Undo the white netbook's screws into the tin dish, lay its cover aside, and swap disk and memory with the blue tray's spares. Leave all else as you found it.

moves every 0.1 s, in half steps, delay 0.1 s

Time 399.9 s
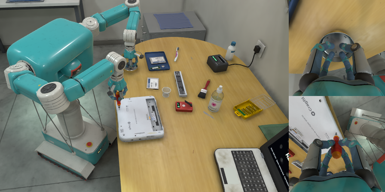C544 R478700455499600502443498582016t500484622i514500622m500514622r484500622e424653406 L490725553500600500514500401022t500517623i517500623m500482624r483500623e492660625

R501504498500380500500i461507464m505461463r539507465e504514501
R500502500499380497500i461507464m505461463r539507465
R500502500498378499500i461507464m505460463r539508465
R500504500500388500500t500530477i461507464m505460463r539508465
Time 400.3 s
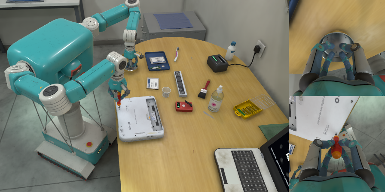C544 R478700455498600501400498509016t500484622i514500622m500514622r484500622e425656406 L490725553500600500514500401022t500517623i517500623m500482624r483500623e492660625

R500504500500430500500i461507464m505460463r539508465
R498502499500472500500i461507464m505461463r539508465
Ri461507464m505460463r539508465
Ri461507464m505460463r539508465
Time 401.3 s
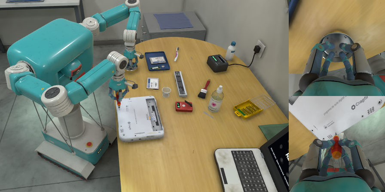C544 R478700455497600500406498467016t500484622i514500622m500514622r484500622e426658407 L490725553500600500514500401022t500517623i517500623m500482624r483500623e492660625

R497484501t500523486i470509478m507468476r530509479
R500484500i470509478m506465471r530509479e499488502
R500484500t500523485i470509478m506465471r530509479e499486504
Ri470509478m506465471r530509479
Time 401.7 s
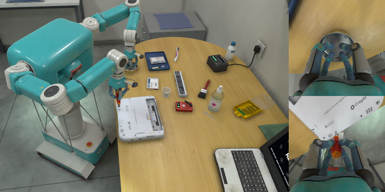C544 R479697454498600500406498467017t500484622i514500622m500514622r484500622e426657407 L490725553500600500514500401022t500517623i517500623m500482624r483500623e492660625

Ri470509478m506465471r530509479
Ri470509478m506465471r530509479
R497496501i470509478m506465471r530509479
R497496501i470509478m506465472r530509479
R497488501i470509478m506465472r530509479
R499480504501502498500i470509478m506465472r530509479
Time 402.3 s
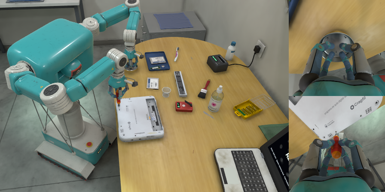C544 R478697455498600500406498467017t500484622i514500622m500514622r484500622e426656407 L490725553500600500514500401022t500517623i517500623m500482624r483500623e492661625

R496474522506516496500i470509478m506465472r530509479
R493474547512532492500i470509478m506465472r530509479
R490482571519546490500i470509478m506465472r530509479
R489490586526556488500i470509478m506465472r530509479
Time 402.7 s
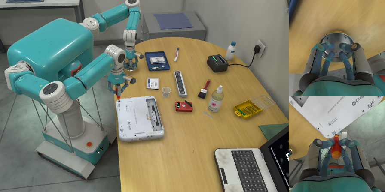C544 R478692459501600504402502478017t500484622i514500622m500514622r484500622e426654408 L490725553500600500514500401022t500517623i517500623m500482624r483500623e492661625

R489496592529562490500i470509478m506465472r530509479e506502507
R490498595533564493500i470509478m506465472r530509479e506502507
R490498595534562496500i470509478m506465472r530509479e509502510
R488496594535560498500i470509478m506465472r530509479
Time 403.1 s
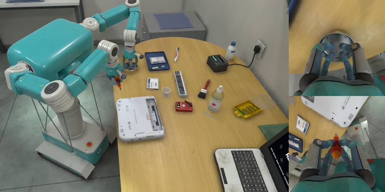C544 R476692479514597522403509523017t500484622i514500622m500514622r484500622e427654410 L490725553500600500514500401022t500517623i517500623m500482624r483500623e492661625

R488498594539558500500i470509478m506465472r530509479
R489500592542558503500i470509478m506465472r530509479
R489500592545556506500i470509478m506465472r530509479
R490504590545554511500i470509478m506465472r530509479
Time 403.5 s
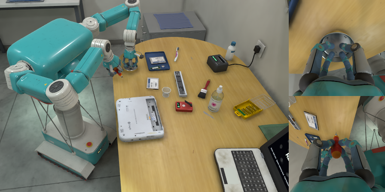C544 R474692499527588539422497562017t500484622i514500622m500514622r484500622e430656413 L490725553500600500514500401022t500517623i517500623m500482624r483500623e492660625

R491516586547552511500i470509478m506465472r530509479
R492528585549552512500i470509478m506465472r530509479
R494538579546546513500i470509478m506465472r530509479
R500542575542538514500i470509478m506465472r530509479
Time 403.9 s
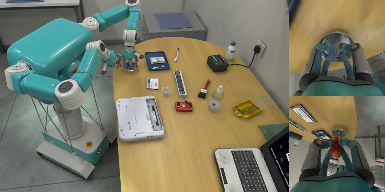C544 R472695519539575554452467581017t500484622i514500622m500514622r484500622e436662419 L490725553500600500514500401022t500517623i517500623m500482624r483500623e492660625

R510544559528524511500i470508478m506465472r530509479
R517540545515512506500i470508478m506465472r530509479
R521534536i470508478m506465472r530509479
R521530529i470508478m506465472r530509479
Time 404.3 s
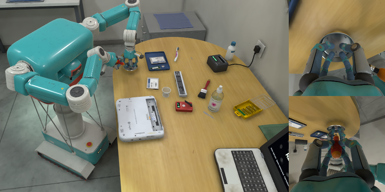C544 R473705532544566561471446579017t500484622i514500622m500514622r484500622e440676428 L490725553500600500514500401022t500517623i517500623m500482624r483500623e492660625

R519524524i470508478m506465472r530509479
R514520520i470508478m506465472r530509479
R513516518i470508478m506465472r530509479
R511516515i470508478m506465472r530509479
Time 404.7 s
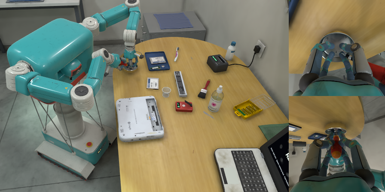C544 R477711538544566561471446579017t500484622i514500622m500514622r484500622e442680434 L490725553500600500514500401022t500517623i517500623m500482624r483500623e492660625

Ri470508478m506465472r530509479
R501500503i470508478m506465472r530509479
Ri470508478m506465472r530509479
Ri470508478m506465472r530509479
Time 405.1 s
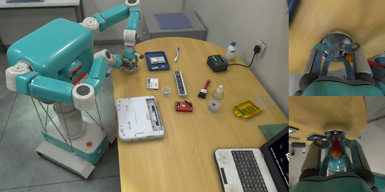C544 R479713540544566561471446579017t500484622i514500622m500514622r484500622e442681436 L490725553500600500514500401022t500517623i517500623m500482624r483500623e492660625

Ri470508478m506465472r530509479
Ri470508478m506465472r530509479 Lt500495500i494500500m500506500r506500500
Ri470508478m506465472r530509479
Ri470508478m506465472r530509479 Lt500494500i494500500m500506500r506500500
R497498501i470508478m506465472r530509479 Lt500494499i494500499m500506499r506500499
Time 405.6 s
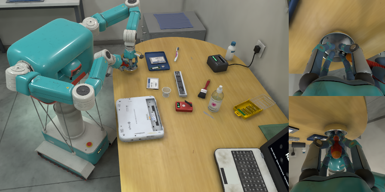C544 R479713540544566561471446579017t500484622i514500622m500514622r484500622e442681436 L490725553500600500514500401015t500514623i514500624m500486624r486500624e492660625

Ri470508478m506465472r530509479 Lt500494499i494500499m500506499r506500499
Ri470508478m506465472r530509479 Lt500500499i494500500m500506500r504500500
Ri470508478m506465472r530509479 Lt500501500i495500500m500501500r500500499
Ri470508478m506465472r530509479 Lt500498499i499500499m500502499r503500499
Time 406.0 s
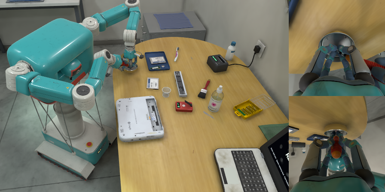C544 R479713540544565561471446579017t500484622i514500622m500514622r484500622e442681436 L490725553500600500514500401006t500510623i508500623m500491624r490500624e492660625

Ri470508478m506465472r530509479 Lr504500498
Ri470508478m506465472r530509479
Ri470508478m506465472r530509479 Li499500499
Ri470508478m506465472r530509479
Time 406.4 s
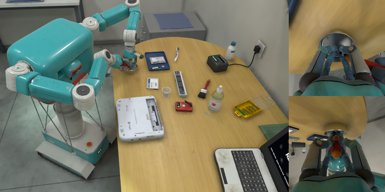C544 R479713540544565561471446579017t500484622i514500622m500514622r484500622e442681436 L490725553500600500514500401006t500510623i508500623m500491624r490500624e492660625

Ri470508478m506465472r530509479 Lm500502499
Ri470508478m506465472r530509479
Ri470508478m506465472r530509479
R498496499i470508478m506465472r530509479
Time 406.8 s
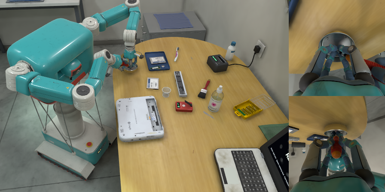C544 R479713540544565561471446579017t500484622i514500622m500514622r484500622e442681436 L490725553500600500514500401006t500510623i508500623m500491624r490500624e492660625

R496494499i470508478m506465472r530509479
R497492497i470508478m506465472r530509479
R495492496i470508478m506465472r530509479
R494490493i470508478m506465472r530509479
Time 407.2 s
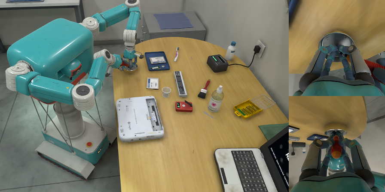C544 R479713539544565561471446579017t500484622i514500622m500514622r484500622e442681436 L490725553500600500514500401005t500510623i508500623m500492623r490500624e492660625

R494490493i470508478m506465472r530509479
R494490493i470508478m506465472r530509479 Lt500499500i500500499m500500499r501500500
R492488493i470508478m506465472r530509479 Lt500501500i501500500m500499500r499500500
R490486492i470508478m506465472r530509479 Lt500507500i508500500m500492500r493500500
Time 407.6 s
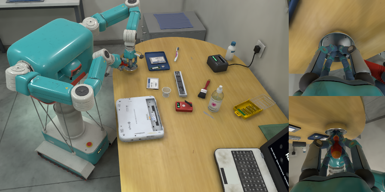C544 R478711538544565561471446579017t500484622i514500622m500514622r484500622e442680434 L490725553500600500514500401005t500509623i508500623m500492623r491500623e492660625

R491486490i470508478m506465472r530509479 Lt500508500i510500501m500491500r491500500
R492488493i470508478m506465472r530509479
Ri470508478m506465472r530509479
Ri470508478m506465473r530509479 Li502500500r498500500
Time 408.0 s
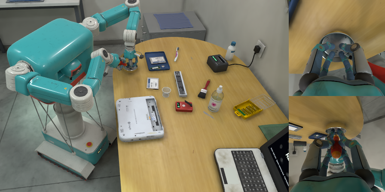C544 R476709536544566561471446579017t500484622i514500622m500514622r484500622e441679432 L490725553500600500514500401020t500517623i517500623m500484623r484500623e492660625

Ri470508478m506465473r530509479
Ri470508478m506465472r530509479
R496496499i470508478m506465472r530509479
R494490493i470508478m506465472r530509479
R490482488i470508478m506465472r530509479
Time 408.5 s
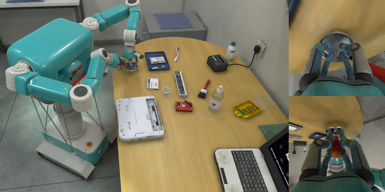C544 R476709536544566561471446579017t500484622i514500622m500514622r484500622e441679432 L490725553500600500514500401022t500517623i518500623m500482623r483500623e492660625

R481472476500502500500i470508478m506465472r530509479
R478462462503508510500i470508478m506465472r530509479e487474465
R482456444509524527500i470508478m506465472r530509479e482472452
R490456430515542544500i470508478m506465472r530509479
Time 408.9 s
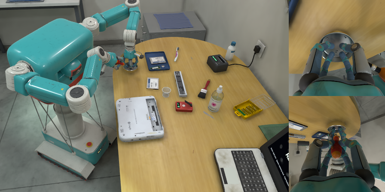C544 R473702529544567560478443579017t500484622i514500622m500514622r484500622e440675427 L490725553500600500514500401022t500517623i518500623m500482623r482500623e492660625

R498462425518554554500i470508478m506465472r530509479
R505466425519560556500i470508478m506465472r530509479
R506472427518564556500t500524484i469508477m506465471r531509478
R507474426516566553500i470508478m506465472r530509479
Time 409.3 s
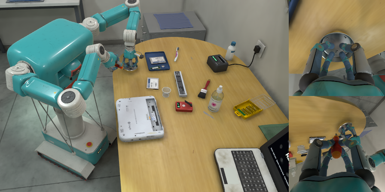C544 R473695513539576552534436569017t500484622i514500622m500514622r484500622e435671417 L490725553500600500514500401022t500517623i518500623m500482623r482500623e492661625

R507478424516570553500i470508478m506465472r530509479
R507484424515570551500i470508478m506465472r530509479
R507492424513570550500i470508478m506465472r530509479
R506494421512572547500i470508478m506465472r530509479e474478471
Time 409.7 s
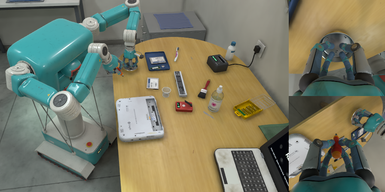C544 R475692496532585543583453531017t500484622i514500622m500514622r484500622e431669411 L490725553500600500514500401022t500517623i518500623m500482623r482500623e492661625

R505496423509574544500i470508478m506465472r530509479e476478474
R505496423506576541500i470508478m506465472r530509479
R508498422504578540500i470508478m506465472r530509479
R508498422505580538500i470508478m506465472r530509479
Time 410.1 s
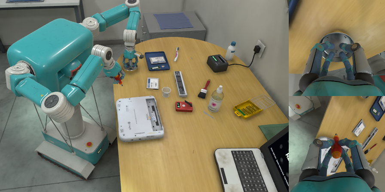C544 R477691478524592532596484476017t500484622i514500622m500514622r484500622e426665405 L490725553500600500514500401022t500517623i518500623m500482623r482500623e492660625

R505498423502580535500i470508478m506465472r530510479
R505496423499580532500i470508478m506465472r530510479
R508496422497582531500i470508478m506465472r530510479
R508498422496584528500i470508478m506465472r530510479
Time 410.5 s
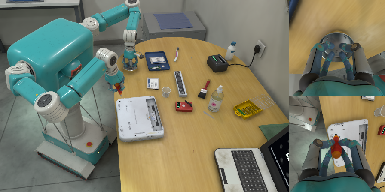C544 R479691461516597520566505425017t500484622i514500622m500514622r484500622e422661401 L490725553500600500514500401022t500517623i518500623m500482623r482500623e492660625

R508496422495584526500i470508478m506465472r530510478e488476493
R507496424494584521500i470508478m506465472r530510478e487478495
R505498423490586520500i470508478m506465472r530510478e489482496
R505502423489584519500i470508478m506465472r530510478e497486501
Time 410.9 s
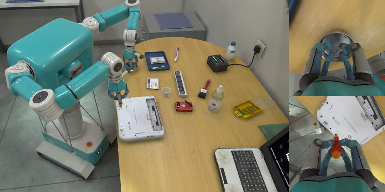C544 R481692444507599509507509401017t500484622i514500622m500514622r484500622e419656400 L490725553500600500514500401022t500517623i518500623m500482623r482500623e492660625

R507504424486582514500i470508478m506465472r530510478e496486500
R507514436488570510500i470508478m506465472r530510478
R503532465493540506500i470508478m506465472r530510478
R500538489497514501500i470508478m506465472r530510478
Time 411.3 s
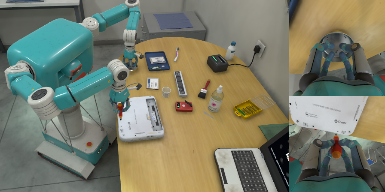C544 R483694428499600499454498411017t500484622i514500622m500514622r484500622e418654400 L490725553500600500514500401022t500517623i518500623m500482623r482500623e492660625

R498522499498502499500i470508478m506465472r530510478
Ri470508478m506465472r530510478
Ri470508478m506465472r530510478
R499498502i470508478m506465472r530510478
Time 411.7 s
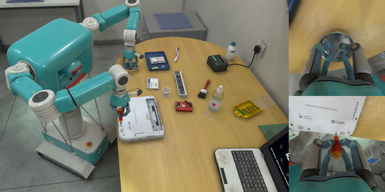C544 R483699428499600498452498412017t500484622i514500622m500514622r484500622e418657399 L490725553500600500514500401022t500517623i518500623m500482623r482500623e492660625

Ri470508478m506465472r530510478
Ri470508478m506465472r530510478
R497500501500498500500i470508478m506465472r530510478
R498504499500496500500i470508478m506465472r530510478
R498504499i470508478m506465472r530510478
R498502499i470508478m506465472r530510478
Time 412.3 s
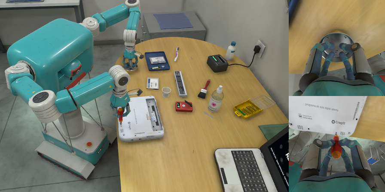C544 R483700428499600498453497412017t500484622i514500622m500514622r484500622e418657399 L490725553500600500514500401022t500517623i518500623m500482623r482500623e492660625

R499502502i470508478m506465472r530510478
R499506502500496500500i470508478m506465472r530510478
R499506502500460500500t500526481i467508473m506463467r534509474
R499506502500414500500t500529479i464507469m505460463r537508470
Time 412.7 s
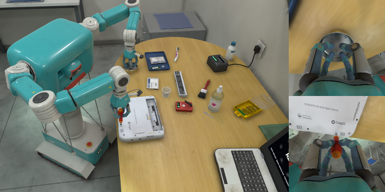C544 R483700428499600498454498411017t500484622i514500622m500514622r484500622e418658399 L490725553500600500514500401022t500517623i518500623m500482623r482500623e492660625

R499506502500390500500t500529478i463507468m505460462r537508469
R497504501500382500500t500528479i464507469m506462467r537508470e499504497
R497504501500382500500t500531476i461506464m505461464r539507465
R497504501500382500500i461506464m505460462r539507465
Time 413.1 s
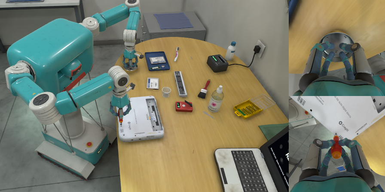C544 R483701428500600498525498403016t500484622i514500622m500514622r484500622e418659398 L490725553500600500514500401022t500517623i518500623m500482623r482500623e492660625

R497504503500380500500i461506464m505460463r539507465
R497504503500378500500i461506464m505461464r539507465
R497504501500380500500i461506464m505461465r539507465
R497504501500380500500i461506464m505461464r539507465e499506497
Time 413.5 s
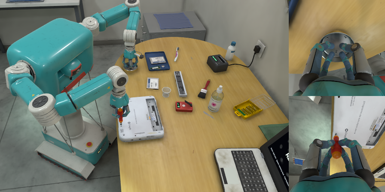C544 R483701429502600499590498456016t500484622i514500622m500514622r484500622e418661397 L490725553500600500514500401022t500517623i518500623m500482623r482500623e492660625

R496504500500380500500i461506464m505460464r539507465
R496504500498380499500t500530476i461506464m505460464r539507465
R496504499498380499500i461506464m505461464r539507465
R496504499500380500500i461506464m505461464r539508465
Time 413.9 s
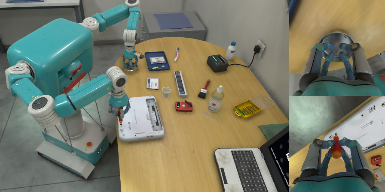C544 R482701429503600501591497541016t500484621i514500622m500514622r484500622e417662397 L490725553500600500514500401022t500517623i518500623m500482623r482500623e492660625

R498504499500382500500i461507464m505461464r539508465e502504501
R498504499500380500500i461507464m505461464r539508465
R498504499500380500500i461507464m505461464r539508465
R498504499500380500500i461507464m505461464r539508465
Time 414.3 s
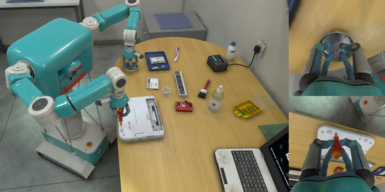C544 R482701429501600502528497596016t500485621i514500622m500514622r484500622e417663397 L490725553500600500514500401022t500517623i518500623m500482623r482500623e492660625

R498504499498380499500i461507464m505461464r539508465
R498504499498378499500i461507464m505461464r539508465
R498504499500378500500i461507464m505461464r539508465e501486503
R501504498500380500500i461507464m505461464r539508465
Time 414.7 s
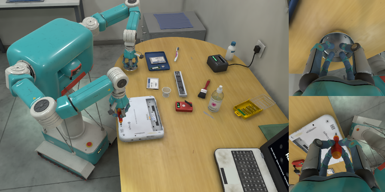C544 R482701428499600502444498583016t500485621i514500622m500514622r484500622e418665398 L490725553500600500514500401022t500517623i518500623m500482623r482500623e492660625

R501504498500382500500i461507464m505461464r539508465e503494503
R500504500500384500500i461507464m505461464r539508465
R499504502500418500500i461507464m505461464r539508465
R499504502500464500500i461507464m505461464r539508465
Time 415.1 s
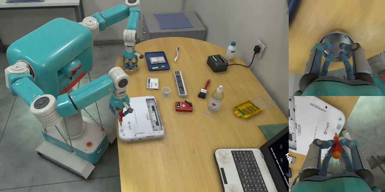C544 R482701428498600500401498512016t500485621i514500622m500514622r484500622e419662398 L490725553500600500514500401022t500517623i518500623m500482623r482500623e492660625

Ri461507464m505461464r539508465
Ri461507464m505461464r539508465
Ri461507464m505461464r539508465
R497500501i461507464m505461464r539508465
R497496501502502501500i461507464m505461464r539508465
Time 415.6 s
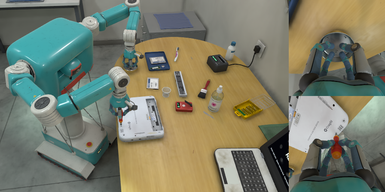C544 R482701428498600500400498496016t500485621i514500622m500514622r484500622e419662398 L490725553500600500514500401022t500517623i518500623m500482623r482500623e492660625

R497494501502538501500t500530477i461507464m505461464r539508465
R497494501500584500500t500529478i462507466m505461465r538508467
R497494501500610500500t500524484i468509475m506467474r533510476
R497496501500616500500t500525483i467508474m506465473r534509475e493494495
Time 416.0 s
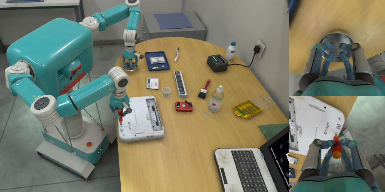C544 R482700428498600501407498536016t500484621i514500622m500514622r484500622e419662398 L490725553500600500514500401022t500517623i518500623m500482623r482500623e492660625

R497496503500618500500t500528480i464507469m505460464r537508470
R497496503499620502500t500530476i461506464m504458457r540508465
R499496502499618502500i461506464m505458458r539508465
R499496502500616500500i461507464m505460463r539508465e496488499
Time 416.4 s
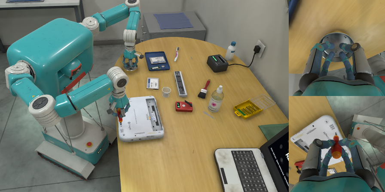C544 R482700428499600502467498594016t500484621i514500622m500514622r484500622e417662397 L490725553500600500514500401022t500517623i518500623m500482623r482500623e492660625

R499496502500618500500i461507464m505462465r539508465
R499496502500618500500i461507464m505461464r539508465
R501498503500618500500i461507464m505460462r539508465
R501496503500618500500i461507464m505460462r539508465
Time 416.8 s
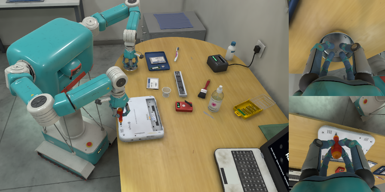C544 R482700429501600502551498586016t500484621i514500622m500514622r484500622e417660397 L490725553500600500514500401022t500517623i518500623m500482623r482500623e492660625

R499496502502618501500i461507464m505460463r539508465e496488499
R499498502502618501500i461507464m505460463r539508465
R500496500499620502500i461507464m505460463r539508465
R500494500499618502500i461507464m505460463r539508465
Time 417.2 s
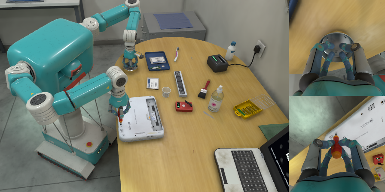C544 R482700429502600500599498516016t500484621i514500622m500514622r484500622e416658397 L490725553500600500514500401022t500517623i518500623m500482623r482500623e492661625

R500496500500618500500i461507464m505460463r539508465
R500498500500618500500i461507464m505460463r539508465e499490502
R500498500500618500500i461507464m505460463r539508465
R500496500500618500500i461507464m505460463r539508465
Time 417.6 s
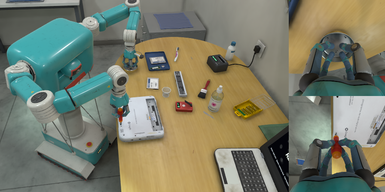C544 R483700428501600498575498434016t500484621i514500622m500514622r484500622e417656398 L490725553500600500514500401022t500517623i518500623m500482623r482500623e492660625

R499500497500618500500i461507464m505460463r539508465e503494503
R499498497500616500500i461507464m505460463r539508465
R498496499500618500500t500530477i461507464m505460463r539508465
R498496499500616500500i461507464m505460463r539508465e500486504
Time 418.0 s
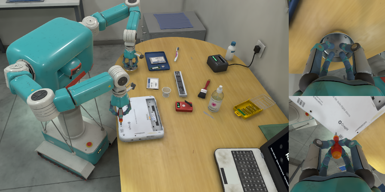C544 R483700428500600498499498400016t500484621i514500622m500514622r484500622e417655399 L490725553500600500514500401022t500517623i518500623m500482623r482500623e492660625

R498496499500580500500i461507464m505460463r539508465
R497496501500532500500i461507464m505460463r539508465
R497496501500506500500t500527481i465508471m506464470r536509472
Rt500523485i470508478m507469477r530510479
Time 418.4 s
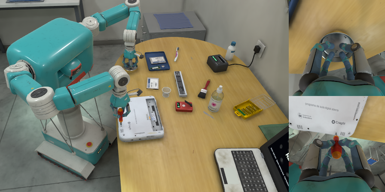C544 R483700428499600498454498411016t500484621i514500622m500514622r484500622e417653399 L490725553500600500514500401022t500517623i518500623m500482623r482500623e492660625

R500496500500500500500i470508478m507467475r530510479
R498498499i470508478m506465471r530510479
R498500499i470508478m506465472r530510479
R498504499i470508478m506465472r530510479
R497506501500496500500i470508478m506465472r530510479
